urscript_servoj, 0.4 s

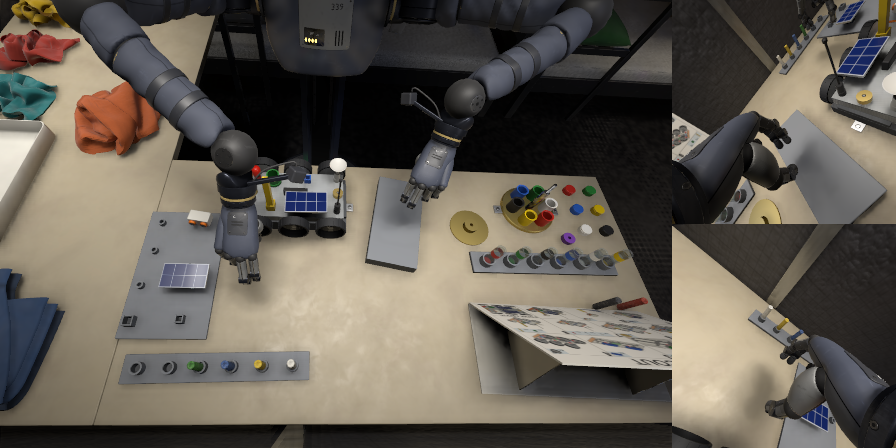R joints 111 28 -124 91 71 -51 75, 645 -132 131, 0 -1 -100, 100 -1 0, 68, tips 15 5 125, 24 88 126, 7 88 126, -10 41 64, -22 40 58. L joints 116 64 -123 127 67 -47 47, 479 210 133, 0 -1 -100, -91 42 0, 32, tips 15 -23 124, 24 -70 125, 6 -70 125, -10 -40 66, -21 -39 60. Torso joints 701. Base. Camera 883 -7 744, -46 6 -89, 1 100 6
servoj([1.9444, 0.4890, -2.1665, 1.5903, 1.2335, -0.8851, 1.3031]) # right
rq_move(75) # right
set_thumb([0.015, 0.005, 0.125]) # right
set_index([0.024, 0.088, 0.126]) # right
set_middle([0.007, 0.088, 0.126]) # right
set_ring([-0.010, 0.041, 0.064]) # right
set_little([-0.022, 0.040, 0.058]) # right
servoj([2.0331, 1.1226, -2.1541, 2.2103, 1.1620, -0.8187, 0.8260]) # left
rq_move(169) # left
set_thumb([0.015, -0.023, 0.124]) # left
set_index([0.024, -0.070, 0.125]) # left
set_middle([0.006, -0.070, 0.125]) # left
set_ring([-0.010, -0.040, 0.066]) # left
set_little([-0.021, -0.039, 0.060]) # left
set_torso([0.701])
set_base([0.000, 0.000, 0.0000])

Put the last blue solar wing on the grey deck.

servoj([1.8778, 0.6829, -2.1688, 1.5039, 1.2474, -0.7726, 1.0507]) # right
rq_move(74) # right
set_thumb([0.015, 0.006, 0.125]) # right
set_ring([-0.010, 0.040, 0.066]) # right
set_little([-0.021, 0.039, 0.060]) # right
servoj([2.0352, 1.1230, -2.1534, 2.2101, 1.1657, -0.8200, 0.8235]) # left
rq_move(170) # left
